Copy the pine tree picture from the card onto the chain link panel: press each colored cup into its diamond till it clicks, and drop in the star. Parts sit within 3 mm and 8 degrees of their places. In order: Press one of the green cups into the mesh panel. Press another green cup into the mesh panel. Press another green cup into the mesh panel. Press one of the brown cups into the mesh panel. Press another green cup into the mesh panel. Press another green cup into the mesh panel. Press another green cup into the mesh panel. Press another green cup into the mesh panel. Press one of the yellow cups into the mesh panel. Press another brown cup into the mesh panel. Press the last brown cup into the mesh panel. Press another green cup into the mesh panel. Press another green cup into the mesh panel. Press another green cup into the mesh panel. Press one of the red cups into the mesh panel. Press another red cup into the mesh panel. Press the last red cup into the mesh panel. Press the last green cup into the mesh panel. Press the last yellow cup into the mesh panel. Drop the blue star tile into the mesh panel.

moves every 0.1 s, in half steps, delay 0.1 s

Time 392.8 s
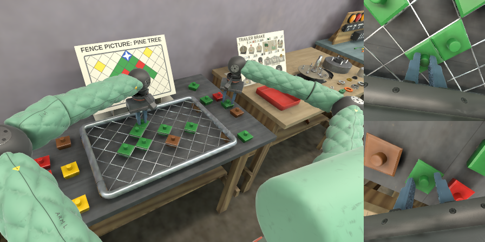C540 R575668494500600499404500530036e683624429 L467663438500600500413500451016e413588324

hold
R501496497
hold
R501496497502500499464 L500490496500500500520
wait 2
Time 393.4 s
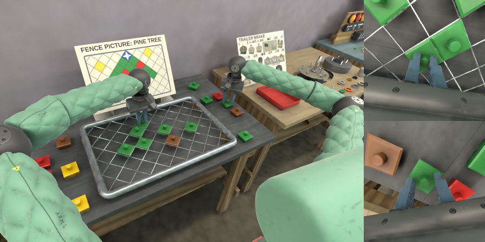C540 R575668493500600500404500530036e684624429 L467663438500600500413500451016e413588324

hold
hold
hold
R499484498 L499490498
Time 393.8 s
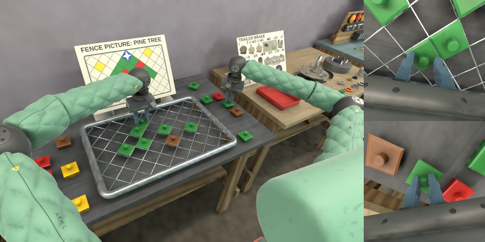C540 R575668493500600500404500530016e684624429 L467662437500600500413500451036e413588324

R499462498 L501472497
R496436493500496500500 L490454485500494500500
R487414484500484500500e476486515 L470446464500484500500
R468412469500476500500e466480522 L451456444500476500500
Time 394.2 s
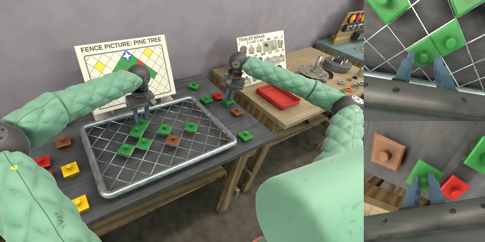C540 R575661493500600500404500528016e683623429 L467657437500600500414500449036e413585322

R447436453499476498500e460486527 L439478435500474500500
R429464442499476498500 L435492430500474500500
R421486435500474500500 L435496430500474500500e461496437
R423496434500474500500 L437498431500476500500e466496439
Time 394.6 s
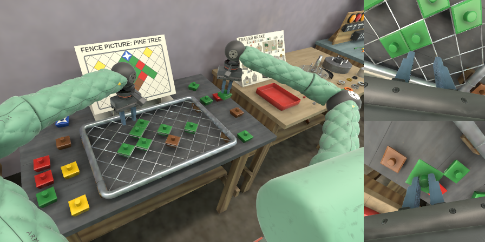C540 R564647484500600500401500510016e676620434 L454651423500600500425500434036e404581307

R425498433498476501500 L438496428500476500500e467498436
R422496432498476501500 L435496428500474500500
R420496433500474500500 L436496429500474500500
R419498431500474500500 L435498428500474500500
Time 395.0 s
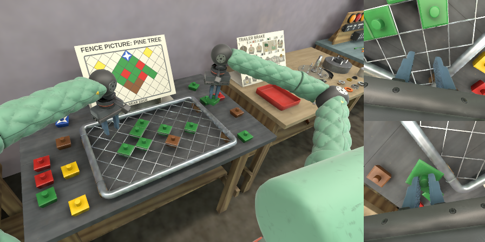C540 R547647470500600500400500492016e666619440 L440651409500600501439500421036e396579290

R423496434498476501500 L436498429499476498500e476504436
R423496434498476501500 L437496431497476499500
R423496434501474502500 L439496430498474501500
R422500432501474502500e420498528 L435500428500474500500
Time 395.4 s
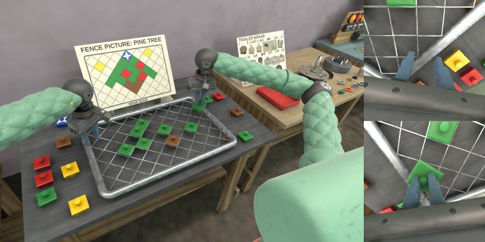C540 R531647458500600500403500475016e652618446 L428651396501600501453501412036e389579273

R425504433500476500500e416496525 L436504429500476500500
R434512442500478500500e423504522 L445510441500478500500
R451524458500480500500e445508515 L462522457500480500500
R475524477498486501500 L480520474498486501500
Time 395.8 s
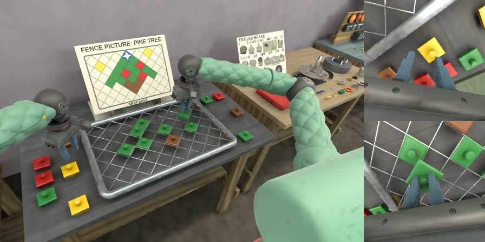C540 R513649443500600500411501455016e637618451 L413653379501600500473501404036e385581256

R493512490 L492510488
Le499498512
hold
hold
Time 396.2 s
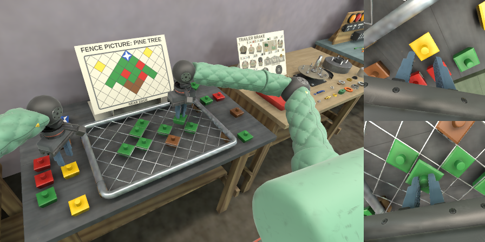C540 R510653440500600500414500450016e634618452 L410656376500600500479500402036e385582253

R499524498500502500500 L501514497
R499546498 L501528497
R499548498 L501536497
R499536498 L501534497502498499500
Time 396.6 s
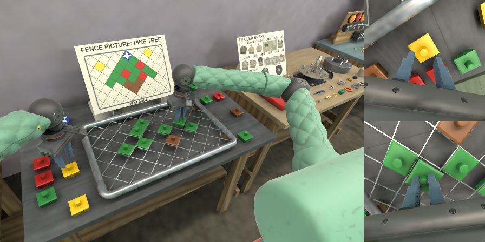C540 R509657440500600499413500450016e634620452 L410658376500600499479499402036e384584254

R501530497 L502530495
R498526496 L500524496
R498510496 L499516498
R498494496 L498510501
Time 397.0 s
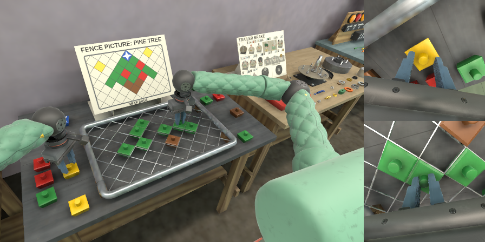C540 R510663440500600500413500451016e635622452 L410666376501600500479500402036e383587254

R498490496 L499504498
hold
hold
R498488496
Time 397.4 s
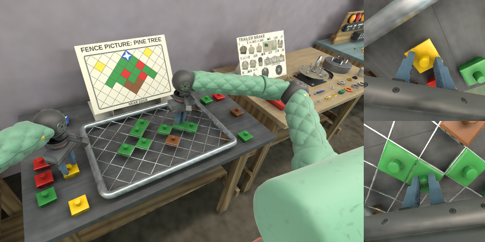C540 R510663440501600499413500450016e634622452 L410668376501600500479500402036e383588254

R498488496501500502520 L501498497501500502464
hold
hold
hold
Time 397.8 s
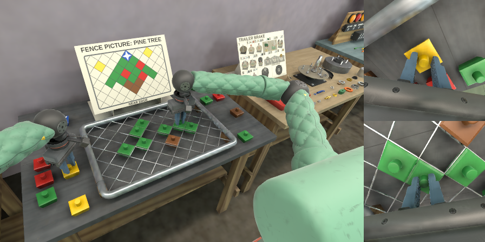C540 R510663440500600500413500450026e634622452 L410668376500600500479500402017e383588254

R501494497 L499494498
R501482497 L500474500e505492513
R503466501500502500500 L502448499500502500500e506482508
R521452510500508500500 L510422506500508500500e510474515
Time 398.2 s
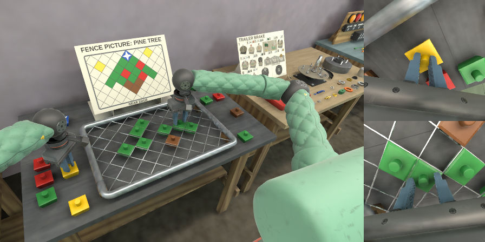C540 R510661440500600500413500450036e634622452 L410666376500600500479500402016e383587254

R542448516500516500500 L522412516500514500500e514470527
R560464525500518500500 L543428539500516500500e517474554
R571482533500518500500 L562456558500518500500e519482580
R577494536500520500500 L571480571500518500500e523490596
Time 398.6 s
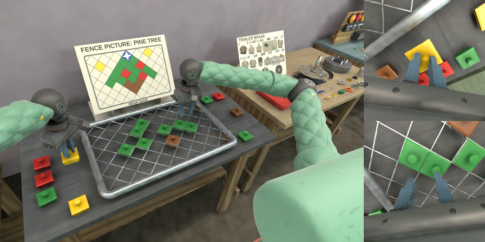C540 R516652443500600500409499458036e642619450 L413651379500600500472500404016e386579258

R577498536502520499500 L573492572500518500500e525498600
R574498534501518497500 L572496569500516500500e526504597
R573494532499518498500 L572498569502518499500e530502597
R575496531500520500500 L573498571502518499500e534504597
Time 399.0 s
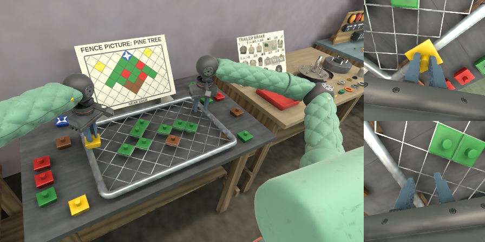C540 R534651452500600500404500473036e658620444 L431647397500600499458499409016e392576277

R576496533500520500500 L574496570502518499500e537508598
R574496534500518500500 L573498568500516500500e540510594
R575496536502518499500 L573498571500518500500e545510596
R574498534502518499500 L573498571502518499500e548512592
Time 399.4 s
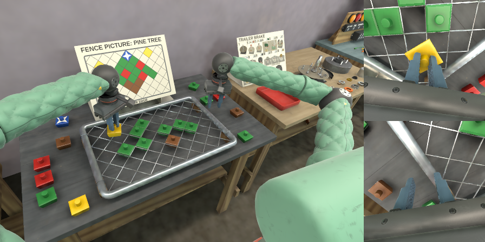C540 R551651460500600499401500487036e673621436 L447648413500600499446499416016e400576296

R574496534500520500500 L573496571502518499500
R576496533500520500500 L573496571503516501500
R576496533502518499500 L572498569503516501500
R576500533502518499500 L574498570500518500500e565520590
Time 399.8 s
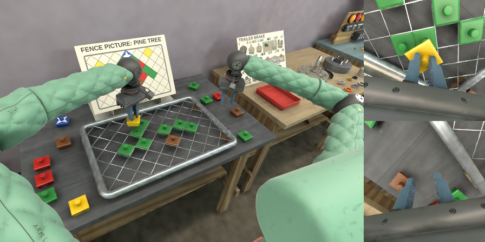C540 R568651468500600500400500502036e685622428 L463647429500600500436500423016e410577314

R570506531500518500500 L574496570500518500500e570518588
R552516523500516500500 L572498569502518499500e571522585
R534520514500512500500 L573498571502518499500
R514514506502506499500 L573498571503516501500
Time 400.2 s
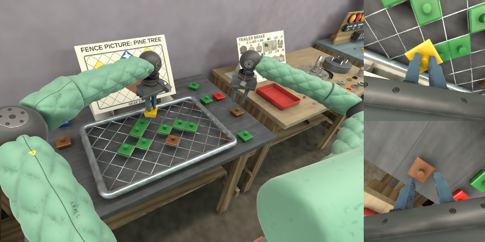C540 R581653475499600500401500514036e694622420 L477647443500600499427500432016e424580331

L572498569503516501500
L573500571502518499500
R500494496500500500500 L571506567500518500500e594536573
L554520548501514502500e577534557
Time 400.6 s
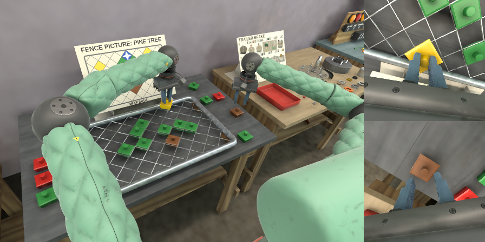C540 R584656476500600500402500518036e695623419 L496648461501600499418500443016e441584346

L535526529503510501500e552532540
L513516511502506499500
hold
R499496498 L498498496
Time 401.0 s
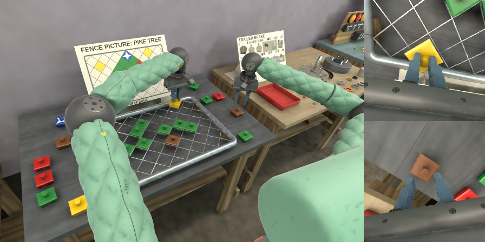C540 R585656476500600500402500518036e695623419 L504653469500600499413500450016e450588354

hold
hold
hold
R501512497 L499522498
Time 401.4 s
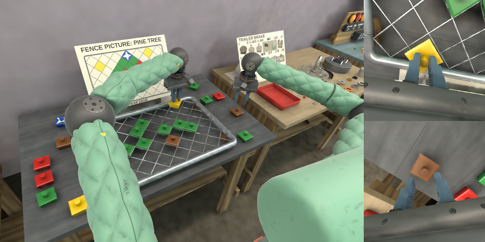C540 R585656476500600500402500518036e695623419 L504653469500600500413500450016e450588354

R499528498 L499546498
R500536500 L501550497
R499536498 L501536497
R501528497 L500528496
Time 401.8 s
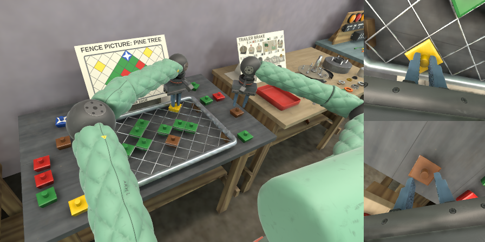C540 R585662477500600500402500518036e696623418 L504661469500600499413500450016e450593355

R501522497 L500526496
R499516498 L499512498
R497510499 L499496498
R497502499 L501492497500500500500
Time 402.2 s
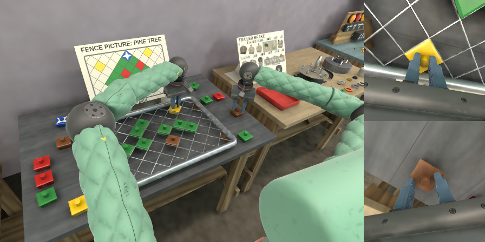C540 R585667476500600500402500518036e696623418 L504663469500600500413500450016e450594355

R501496497
hold
hold
hold
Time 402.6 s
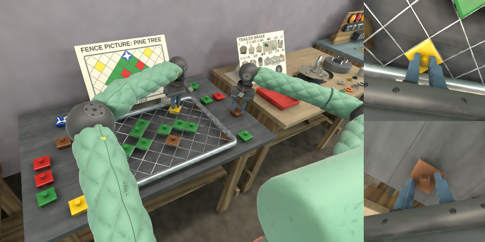C540 R585668477500600500402500518036e696624418 L504663469500600500413500450016e449594355

hold
hold
hold
R500496496
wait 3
R501496497500500500464 L499492498500500500520
hold
hold
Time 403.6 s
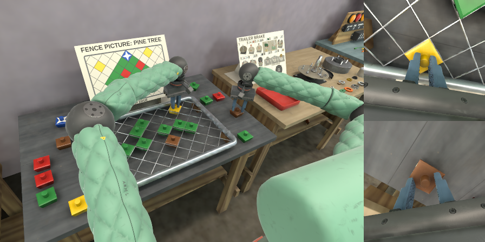C540 R585668476500600500402500518036e697624418 L504663469500600499413500450016e449594355

hold
hold
hold
R499484498 L500486496
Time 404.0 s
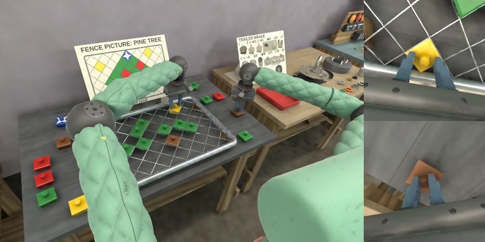C540 R585668476500600500402500518016e696623418 L504662469500600500413500450036e450593355

R499462498 L500466496
R495436494500498500500 L483452489501496502500
R488416486500490500500 L454448472501490502500
R472416472500484500500 L426458457502484499500e453480466
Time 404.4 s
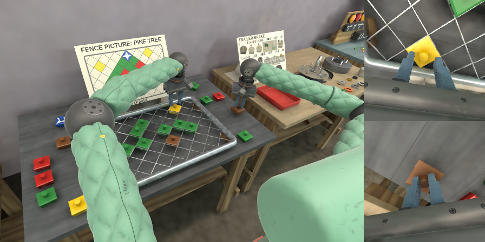C540 R584661476500600500401500517016e696623418 L503657469500600500414500449036e449590353

R451436453499484498500 L409478450501484497500e441492461
R436462441499484498500 L406492449499484498500e443498460
R427482437500484500500 L407496451498482501500
R427494432500484500500e455494535 L409496450500482500500
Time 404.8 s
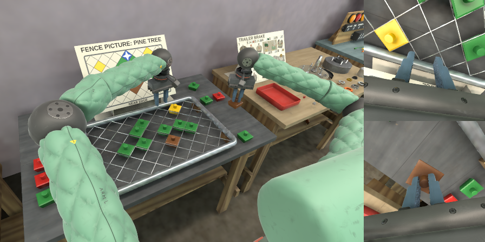C540 R575648468500600500400500505016e689622424 L485652459501600500420501440036e434585342

R427498429500486500500e450492537 L408496449500484500500
R427494432500486500500e446494539 L410496448500484500500
R427496432498484501500e440496540 L411498449500484500500
R426496430498484501500e434494541 L408498449498484501500
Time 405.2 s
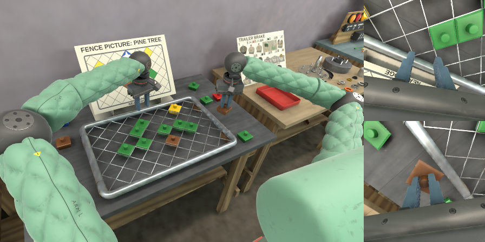C540 R561647455501600500400501495016e679620432 L467651450500600500428501431036e420583329

R427498432500484500500 L408496449498484501500
R427498432500484500500 L408494449500484500500
R426496430498484501500 L408496449500484500500
R426496430499484503500 L408496449500484500500e465508455
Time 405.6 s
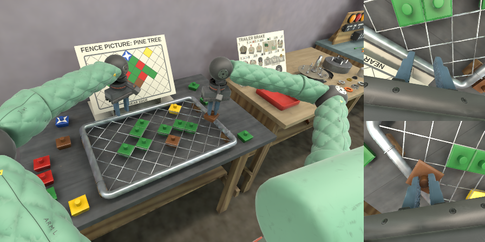C540 R542647439501600500402501482016e665619440 L444651438500600500438500422036e409583316

R427496434501484502500 L409496450500484500500e468508456
R427496432500484500500 L408496449500484500500e468510456
R428496431500484500500 L409498450500484500500e472512458
R426498430500484500500e400492529 L406496449500482500500e473512457
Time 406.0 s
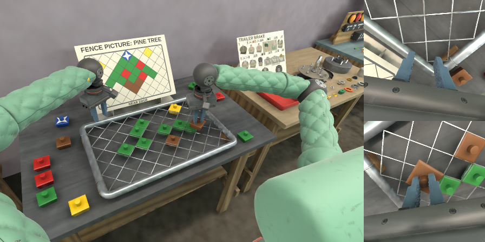C540 R528647426500600500404500471016e647617448 L427651429500600500447500415036e400583303

R427498432500484500500e397490524 L408496449500484500500
R427498432498484501500 L408498449500484500500
R427504432498484501500 L408504449498484501500
R438514442500486500500 L423512456498486501500
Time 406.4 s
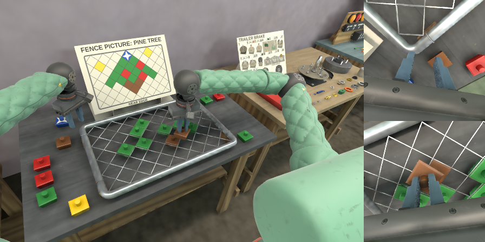C540 R509647410500600500409500458016e625614454 L403651417501600500459501409036e394584290

R459526460501490502500 L448522469500488500500
R479524477499492503500 L470520482501492502500e495514498
R494510489 L490506494501496502500e500508509
R501500497 L501496497
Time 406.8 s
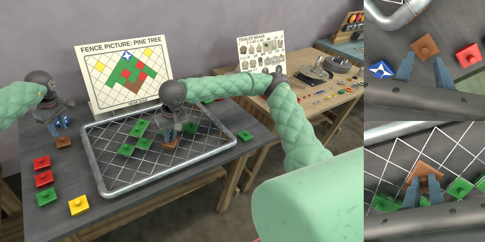C540 R499652401500600500413500451016e611616455 L390656410500600500468500405036e390587284

hold
hold
hold
hold
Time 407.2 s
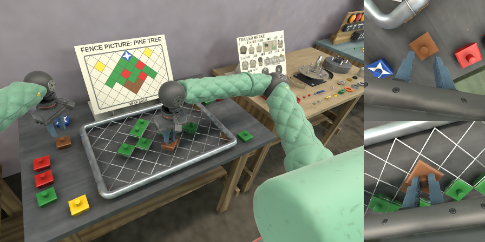C540 R499653401500600500413499450016e611616455 L390656410500600500468500405036e390587283

L502496499
hold
hold
R499498498
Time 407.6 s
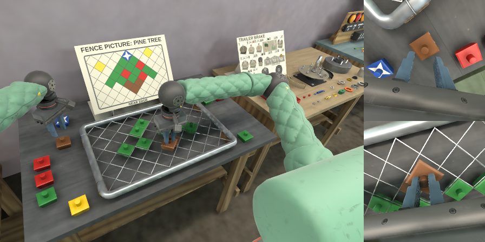C540 R499653401500600500413499450016e611616455 L390656410500600500468500405036e390587284

hold
R501502497 L501500497
R501524497 L501514497
R501544497502502499500 L501530497500498500500
R501546497 L501538497500496500500
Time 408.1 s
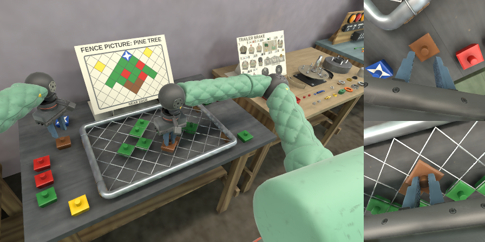C540 R499657401500600500413500450016e611618455 L390658410500600500468500405036e390587284

R501538497500500500500 L501536497
R501532497 L500530496
R501526497 L500522496
R500512496e496506500 L499516498e502518517
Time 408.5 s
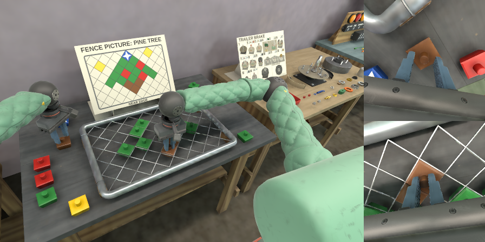C540 R499663401500600500413500451016e612621455 L391666410500600500470500405036e389591284

R500494496 L500512500e504512516
R500490496
hold
hold
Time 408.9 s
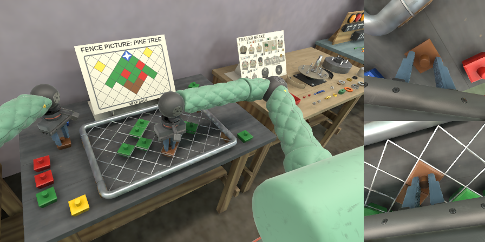C540 R499663401500600500413500451016e612621455 L390669410500600500470500405036e389592285

hold
hold
L500496496
hold
L500496496
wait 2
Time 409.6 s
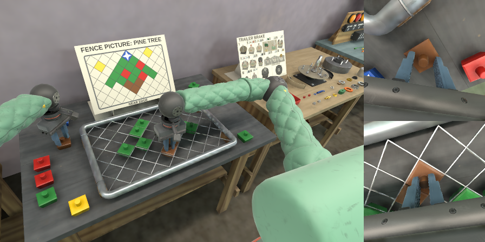C540 R499663401500600500413500451016e612621455 L390668410500600500470500405036e389592284

R500490496500500500520 L501498497500500500464
hold
hold
R499496498
L499498498
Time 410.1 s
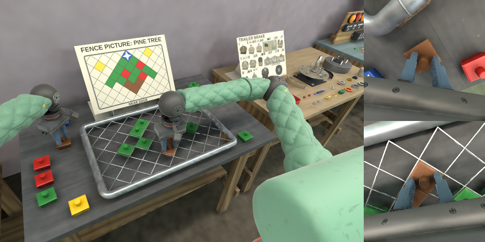C540 R499662401500600500413500451036e612620455 L391668410500600500470500405026e389592284

hold
R499494498 L499494498
R501480497 L501474497
R504462500500502500500 L503448496
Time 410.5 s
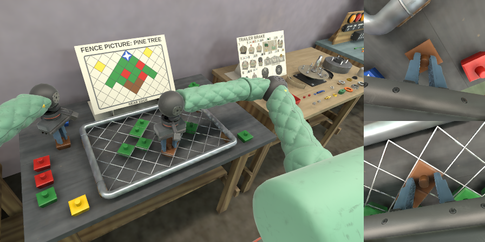C540 R499662401500600500413500451036e611620455 L390668410500600500470500405016e389592284

R526450507500508500500 L512424496500508500500
R553448515500516500500 L528410497500516500500
R573464523500520500500 L556424496500520500500e513472511
R584484528500520500500 L583450495500522500500e514476513
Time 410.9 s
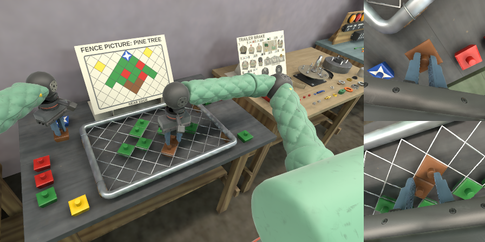C540 R505653403500600500410500456036e618617455 L393654410500600500464500407016e390586283

R587494529500520500500 L598478494500522500500
R585498530500520500500 L600492493499520498500
R584498531499520498500e600502471 L599498491499520498500
R584496528501520497500e601504468 L601498491500520500500
